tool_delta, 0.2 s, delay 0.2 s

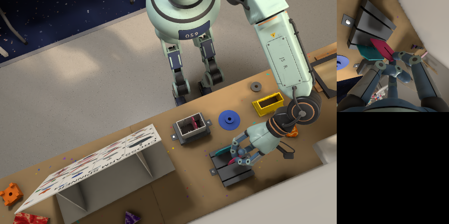R 132 830 172, -58 75 -33, -64 -66 -38, 12, tips 0 28 101, 8 2 145, -6 2 145. Base. Camera 955, -9 93 37, 100 10 0

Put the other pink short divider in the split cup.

R492527475497523475499t500500500i487499494m513498493 B500500500
